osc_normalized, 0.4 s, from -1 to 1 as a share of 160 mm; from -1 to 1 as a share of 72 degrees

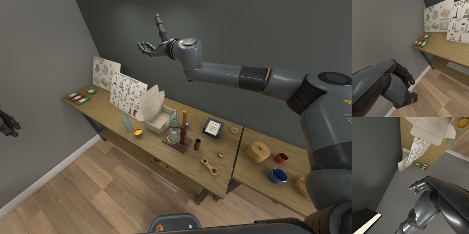R 712 57 1384, 67 47 57, 30 53 -79, 96, tips 17 -13 122, 29 106 123, 6 107 125, -18 107 121. L 443 594 1134, 1 0 -100, -77 -64 -1, 20, tips 17 -29 124, 25 -65 124, 6 -65 125, -13 -41 67. Base. Head -4 46. Camera 131 -6 1489, 69 -4 -72, -6 -100 0

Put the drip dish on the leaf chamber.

[0.336, -0.426, -0.028, 0.674, 0.437, -0.288, -1.00, 0.000, 0.000, 0.000, 0.000, 0.000, 0.000, 0.000, 0.000, 0.000, 0.000, 0.000, 0.000, -0.004, 0.003, 0.001, 0.000, 0.000, 0.000, 0.59, 0.000, 0.000, 0.000, 0.000, 0.000, 0.000, 0.000, 0.000, 0.000, 0.000, 0.000, 0.000, 0.000, 0.000, 0.000, 0.000, 0.000]
